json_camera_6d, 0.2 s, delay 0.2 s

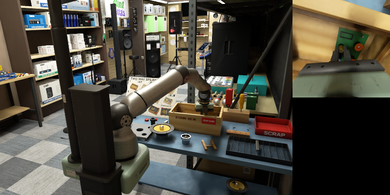R 379 154 1462, 4 95 30, 100 -2 -8, 14. Base. Camera 655, -4 -95 -31
{"arm": {"position": [0.379, 0.154, 1.462], "rotation": [0.070, -0.305, 0.950, 0.997, -0.022, -0.080], "gripper": 0.014}, "base": [0.000, 0.000, 0.000]}

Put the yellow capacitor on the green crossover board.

{"arm": {"position": [0.379, 0.159, 1.464], "rotation": [0.070, -0.306, 0.950, 0.997, -0.023, -0.080], "gripper": 0.000}, "base": [0.000, 0.000, 0.000]}
